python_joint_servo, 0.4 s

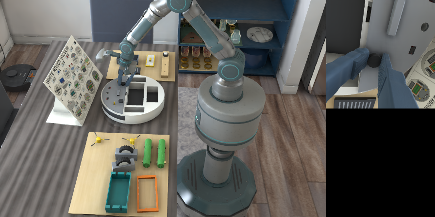R joints 13 36 110 5 23 77, 569 -115 839, 21 -1 -98, 98 -6 21, 22. Torso joints 129. Base. Camera 337 1475 2103, 0 -74 -67, -100 -2 2
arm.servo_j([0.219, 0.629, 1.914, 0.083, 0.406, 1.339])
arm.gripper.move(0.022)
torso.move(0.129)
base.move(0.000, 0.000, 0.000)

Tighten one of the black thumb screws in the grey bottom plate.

arm.servo_j([0.164, 0.638, 1.897, -0.270, 0.459, 2.412])
arm.gripper.move(0.012)
